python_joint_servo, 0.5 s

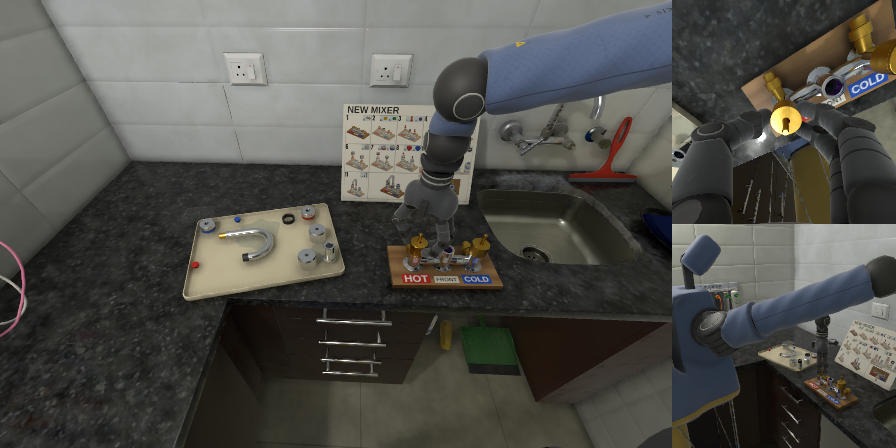R joints 123 47 -125 130 -69 10 -61, 584 -259 103, 0 -1 -100, -64 -77 1, 29, tips 0 -26 176, 15 26 178, -15 26 178. Torso joints 659. Base. Head -6 44. Camera 137 -15 618, 71 -7 -70, -10 -99 0
arm.servo_j([2.143, 0.821, -2.174, 2.278, -1.212, 0.180, -1.071])
arm.gripper.move(0.029)
arm.move_thumb(0.000, -0.026, 0.176)
arm.move_index(0.015, 0.026, 0.178)
arm.move_middle(-0.015, 0.026, 0.178)
torso.move(0.659)
base.move(0.000, 0.000, 0.000)
head.move(-0.102, 0.766)

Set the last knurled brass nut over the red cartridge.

arm.servo_j([2.116, 0.839, -2.149, 2.267, -1.230, 0.179, -0.119])
arm.gripper.move(0.014)
arm.move_thumb(0.000, -0.013, 0.172)
arm.move_index(0.015, 0.015, 0.175)
arm.move_middle(-0.015, 0.014, 0.174)
torso.move(0.660)
head.move(-0.100, 0.766)
